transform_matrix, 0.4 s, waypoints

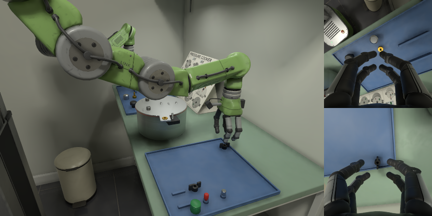R 632 -161 71, -1 0 -100, 28 96 -1, 51, tips 18 -39 147, 18 29 147, -18 29 147, -18 -28 147. L 476 507 149, 0 -1 -100, 60 80 0, 5, tips 19 10 147, 18 -11 147, -18 -11 147, -18 11 146. Base. Camera 141 -639 465, 39 83 -41, 90 -43 -1
right matrix: -0.960 0.280 -0.011 0.632 0.280 0.960 -0.003 -0.161 0.009 -0.006 -1.000 0.071; gripper: 0.051; thumb: 0.018 -0.039 0.147; index: 0.018 0.029 0.147; middle: -0.018 0.029 0.147; ring: -0.018 -0.028 0.147
left matrix: -0.803 0.596 0.002 0.476 0.596 0.803 -0.006 0.507 -0.005 -0.004 -1.000 0.149; gripper: 0.005; thumb: 0.019 0.010 0.147; index: 0.018 -0.011 0.147; middle: -0.018 -0.011 0.147; ring: -0.018 0.011 0.146
base: 0.000 0.000 0.000

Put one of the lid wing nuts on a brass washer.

right matrix: -0.958 0.286 0.004 0.636 0.286 0.958 -0.003 -0.164 -0.005 -0.002 -1.000 0.060; gripper: 0.032; thumb: 0.018 -0.028 0.146; index: 0.018 0.018 0.145; middle: -0.018 0.018 0.145; ring: -0.018 -0.017 0.145
left matrix: -0.808 0.589 -0.004 0.476 0.589 0.808 0.000 0.508 0.003 -0.003 -1.000 0.149; ring: -0.018 0.010 0.147
base: 0.000 0.001 0.000
